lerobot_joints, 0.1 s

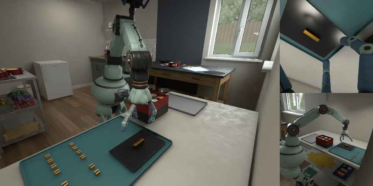R joints 29 46 69 5 57 -130, 533 -300 891, 1 -1 -100, -16 99 -1, 114, tips 0 -111 126, 36 21 147, -36 21 147. Torso joints 263. Base. Camera 882 -679 1194, -64 69 -33, 73 68 0
{"j1.pos": 28.5, "j2.pos": 46.2, "j3.pos": 69.2, "j4.pos": 4.7, "j5.pos": 56.7, "j6.pos": -130.3, "grip.pos": 80, "thumb_x.pos": 0.0, "thumb_y.pos": -111.3, "thumb_z.pos": 126.3, "index_x.pos": 35.6, "index_y.pos": 20.9, "index_z.pos": 147.2, "middle_x.pos": -36.3, "middle_y.pos": 20.6, "middle_z.pos": 146.9, "t1.pos": 263.3, "forward.pos": 0.0, "left.pos": 0.0, "turn_left.pos": 0.0}

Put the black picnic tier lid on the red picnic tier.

{"j1.pos": 30.6, "j2.pos": 53.5, "j3.pos": 58.5, "j4.pos": 5.0, "j5.pos": 60.5, "j6.pos": -126.5, "grip.pos": 80, "thumb_x.pos": 0.0, "thumb_y.pos": -112.0, "thumb_z.pos": 126.2, "index_x.pos": 35.3, "index_y.pos": 20.7, "index_z.pos": 147.1, "middle_x.pos": -36.0, "middle_y.pos": 20.4, "middle_z.pos": 146.8, "t1.pos": 263.3, "forward.pos": 0.0, "left.pos": -0.2, "turn_left.pos": 0.0}
